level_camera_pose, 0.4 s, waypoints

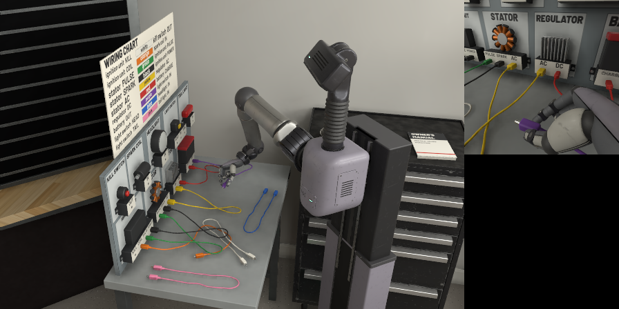R -36 1058 1645, -18 69 -70, -97 0 25, 3, tips 13 28 104, 13 49 105, 6 38 53, -8 36 47. Base. Camera 1122, 0 49 87, 100 1 0
R491765661482569430403500525003t500500500i500500500m500500500r500500500 B500500500

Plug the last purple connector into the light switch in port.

R479752665443567453436500577001t500508497i501492497
